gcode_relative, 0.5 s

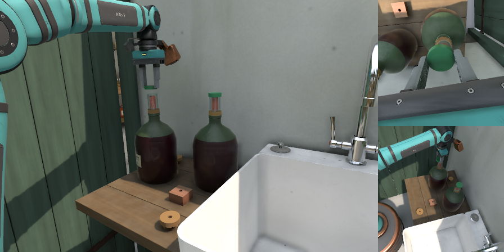R 731 62 375, -1 0 -100, 2 100 0, 45. Base. Camera -7 -453 446, 87 43 -25, 43 -90 -3

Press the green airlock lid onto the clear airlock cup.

G91 G1 X4.2 Y1.4 Z-2.1 A0.2 B0.0 C0.3 S34.7
